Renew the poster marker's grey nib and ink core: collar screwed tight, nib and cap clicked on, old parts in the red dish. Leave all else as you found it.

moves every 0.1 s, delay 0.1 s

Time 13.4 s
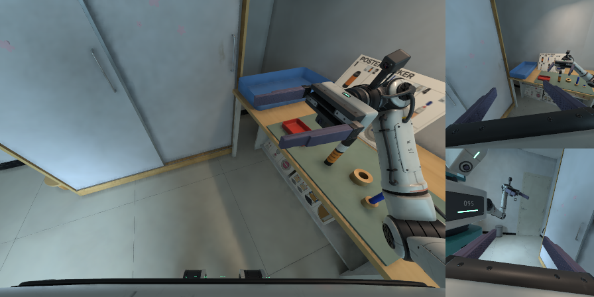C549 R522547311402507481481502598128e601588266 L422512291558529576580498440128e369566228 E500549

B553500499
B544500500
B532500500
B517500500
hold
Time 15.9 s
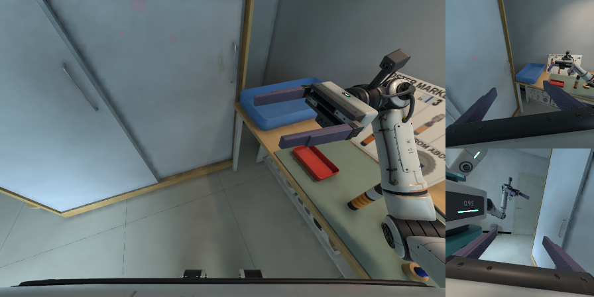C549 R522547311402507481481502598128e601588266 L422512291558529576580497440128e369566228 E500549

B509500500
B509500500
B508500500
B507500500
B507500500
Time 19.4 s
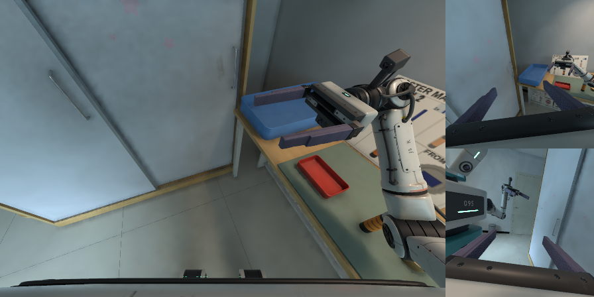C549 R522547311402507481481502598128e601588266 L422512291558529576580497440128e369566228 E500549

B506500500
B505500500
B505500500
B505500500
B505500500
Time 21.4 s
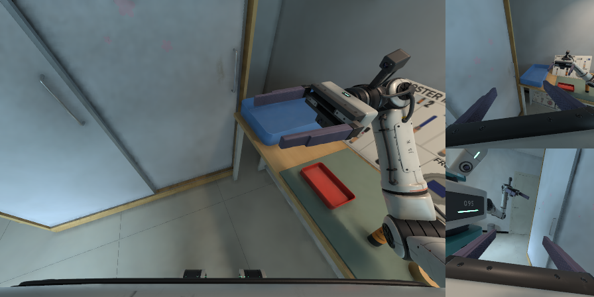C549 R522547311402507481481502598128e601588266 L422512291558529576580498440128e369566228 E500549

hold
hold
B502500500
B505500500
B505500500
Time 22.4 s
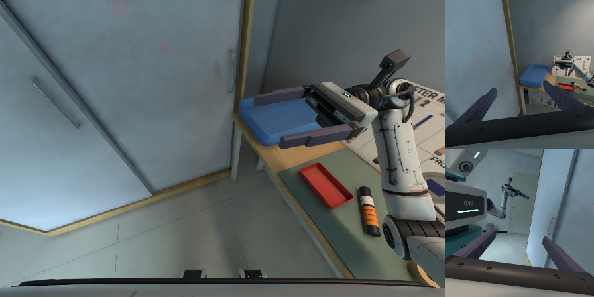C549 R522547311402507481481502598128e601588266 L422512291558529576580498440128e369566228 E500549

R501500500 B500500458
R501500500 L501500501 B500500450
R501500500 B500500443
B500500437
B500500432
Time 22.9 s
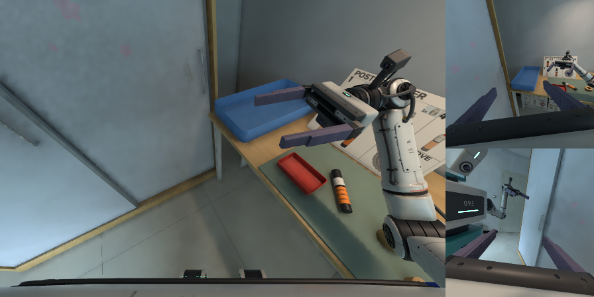C549 R522547311402507481481502598128e601588266 L422512292558529576580497440128e368566227 E500549

R500500500500501500500 B500500428
B500500424
B500500421
L501500500 B500500419
B500500419
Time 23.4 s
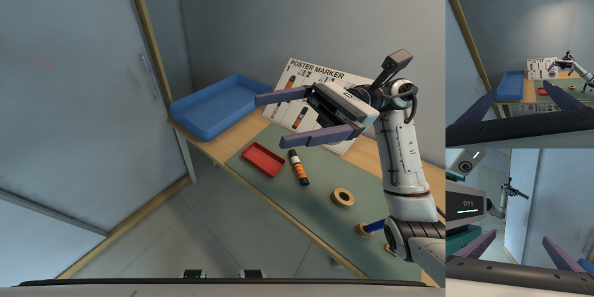C549 R522547311402507482482502598128e601588266 L422512292558529576580497440128e368566228 E500549

B500500419
B500500420
B500500422
B500500425
B500500429
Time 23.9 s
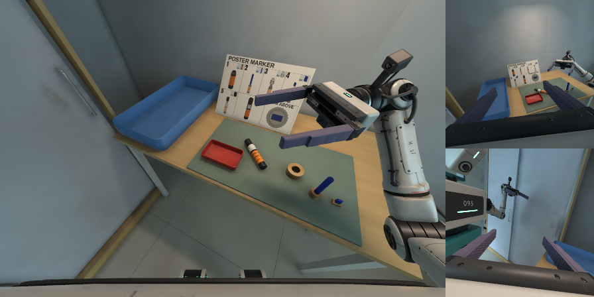C549 R522547311402507482482502598128e601588266 L422512292558529576580497440128e368565227 E500549

B500500434
B500500440
L499500499 B500500447
R500500500500499500500 B500500454
B500500461
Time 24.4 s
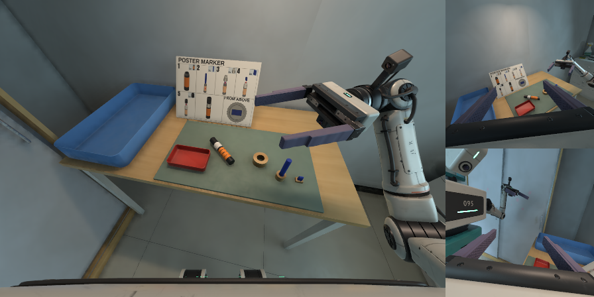C549 R522547311402507482482502598128e601588266 L422512292558529576580497440128e368566227 E500549

R499500500 B500500469
B500500478
B500500487
R499500500 L499500499
hold
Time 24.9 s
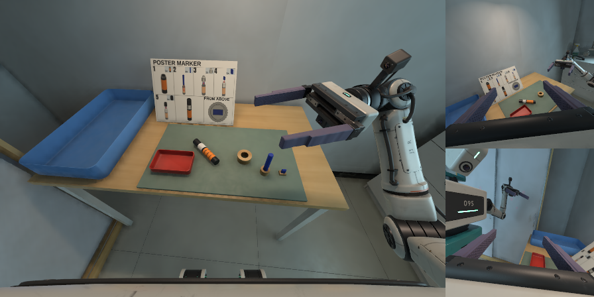C549 R522547311402507481481502598128e601588266 L422512291558529576580497440128e368566228 E500549

hold
hold
R500501500500500500492 L501501500500500500496
R498504502500503499500 L504504502500501500500
R495510504499507497470 L509510506499502501483
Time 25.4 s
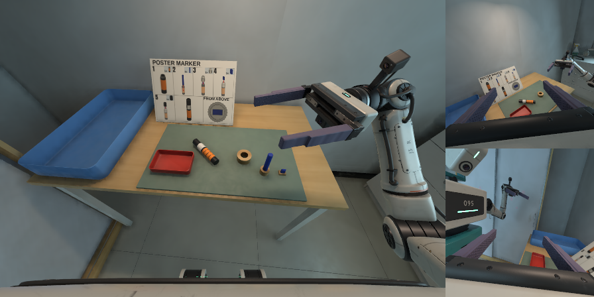C549 R521547311402507481482502598128e601588266 L422513291558529576580498440128e369566228 E500549

R492519507498513494500 L517519511498503502500
R489527511498518491460 L524526516498505503486
R487534514498522489476 L528531519498506504500
R486537515497525488488 L529533521497506504485
R487538515497526488500e509505475 L528533524497507504500
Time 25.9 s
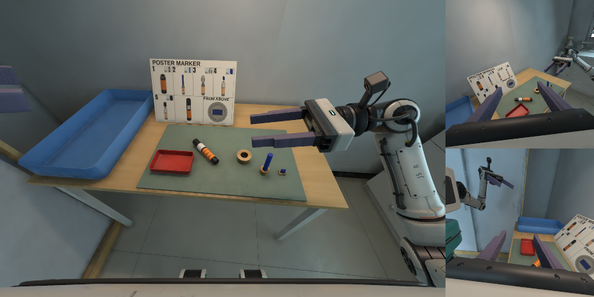C549 R516561317403522512513506599065e606591256 L434526299563535570575499433086e370569227 E500549

R488538514498526488500e503506481 L527533526498507504486
R489538514497525488500e496508489 L528534527498506504500
R490537513497524489500e486513494 L531535525497506504493
R491537512499521492500e479519491 L534537522497507504500
R493536510500516495500e477521485 L535537518498507503500
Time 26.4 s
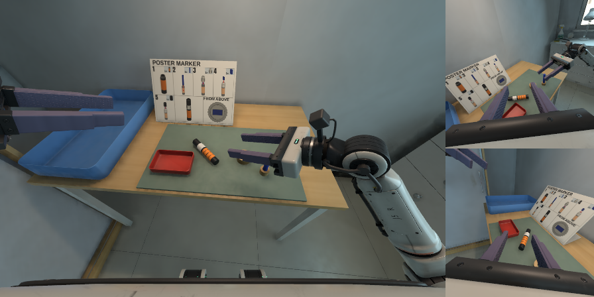C549 R509581324425542551557503582065e605595247 L450544313568544559565500424061e367562227 E500549

R496530507501510498500e484515482 L529530513499505503500
R498524504502505500500e492508481 L522523508499503502500
R498521503502502501500e496506482 L517519506499503502500e498424505
R498521503502502501500 L517519507499503502500e506418513
R498523503502502502500 L521524513498504503500e517424532
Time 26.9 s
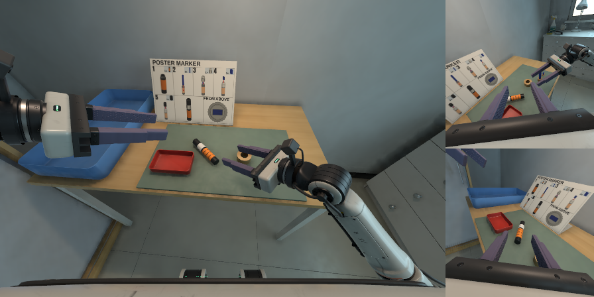C549 R507596327433542562568500573065e598603238 L464559319571549551558501419061e363532230 E500549

R498526503502501502500 L526528517498505503500e525441548
R499522503502501502500 L529532520498506504500e528465557
R499514502 L531534521498506504500
R499507500 L530533520498506503500
R500503500 L528529518498506503500
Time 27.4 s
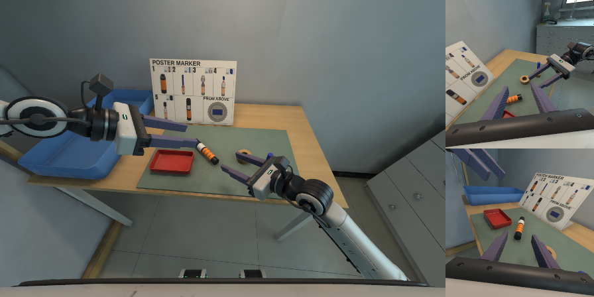C549 R506606328433538564569500572065e597604230 L479575328572556541549500413061e375505255 E500549

R500501500 L521521513499504502500
R500500500500500501500 L513513508500502501500
L506506505500501500500
hold
L501501501
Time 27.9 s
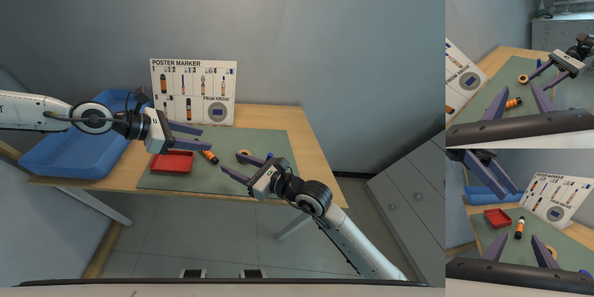C549 R506607328433537564569500572065e597604229 L487584333573559536544500410061e383509271 E500549

L501500500
hold
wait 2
L499500500
L495501502499499500500
L489501504497496500500
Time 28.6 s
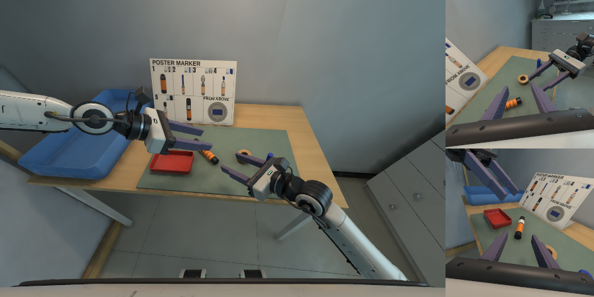C549 R506607328433537564569500572065e597604230 L487584333573559536544500410061e383509271 E500549

L483502505495493500500
L476503506494491499500
L470504508492489498500
L464504508490487498500
L460504506488485497500
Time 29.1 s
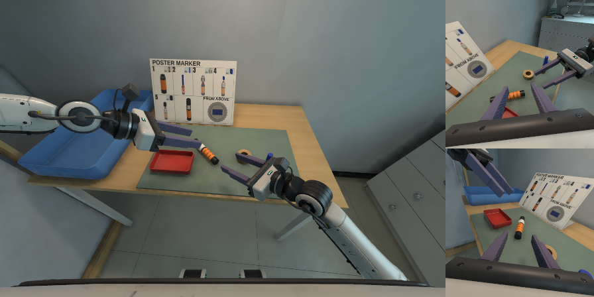C549 R506606328433537564569500572065e597604230 L476585336569561539556490418061e379509266 E500549

L458504503486483494500e486503477
L456505500484482492500e485504474
L456505497483481490500
L459506494481480487500
L464506490480480484500e485517470
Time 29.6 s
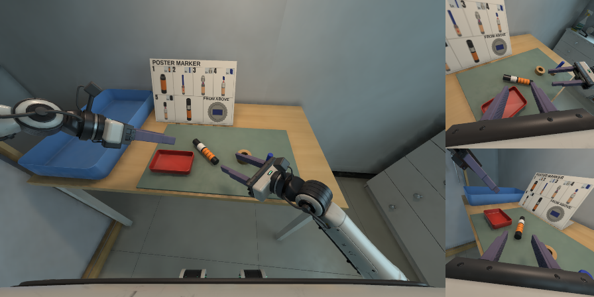C549 R506607328433537564569500572065e597604229 L453588337564564543575462445061e371512252 E500549

L470506486479481480500e486520469
L478504483478482476500e488526471
L487503482477483472500e490533473
L497500481476486468500e492537473
L506495481477489465500e496543479
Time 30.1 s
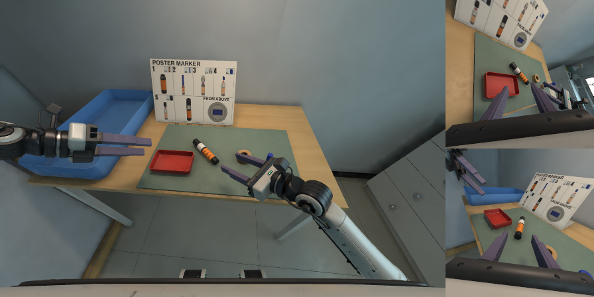C549 R506607328433537564569500572065e597604230 L438590329573553543560420495061e364526235 E500549

Re500501500 L514490484478492463500e499546483
L517486489480496463500e503548490
L515483499485499468500e507548499
L508486507490501476500e509542505
L503489514494503484500e510536512
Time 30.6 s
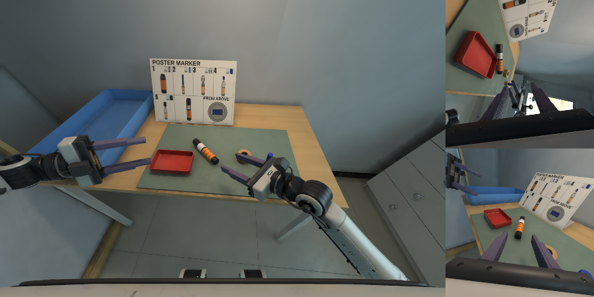C549 R506606328433537564569500572065e597604230 L444584323591513539498406535061e364551228 E500549

L502492519496504489500e512532518
L507495519496505491500e513527523
L515499517495507493500
L524504513493510495500
L534509509492513498500
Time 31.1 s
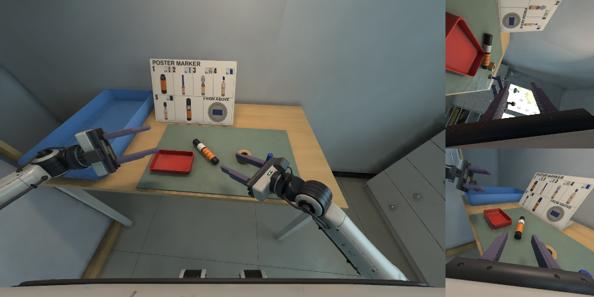C549 R506607328433537564569500572065e597604230 L448581332595495530481413546061e371568239 E500549

L541513505491515502500
L545513502491517506500
L545513501491517509500
L544513500492517511500
L542513498492516514500
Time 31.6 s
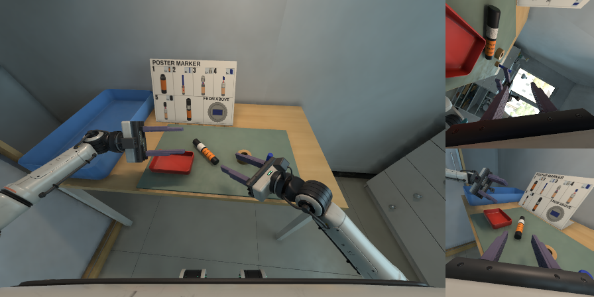C549 R506607328433537564570500572065e597604229 L470587334600503501501422563061e384575261 E500549

L538512498493515517500e526483542
L532511499494514519500
L526510500496513521500
L520509502497511523500
L513508505499508525500
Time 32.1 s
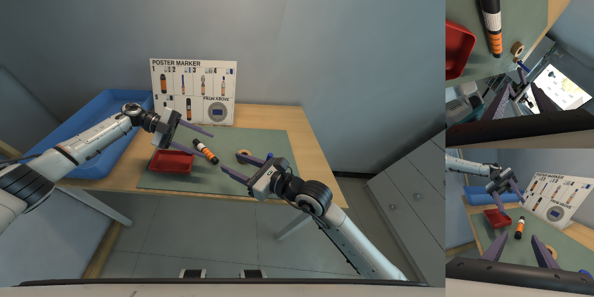C549 R506607328433537564570500572065e597604229 L490593334590532471543438566061e400567284 E500549

L507508507501506525500
L502507510502504525500e525466522
L497505513503502526500
L493501516504500525500
L490498517505499523500
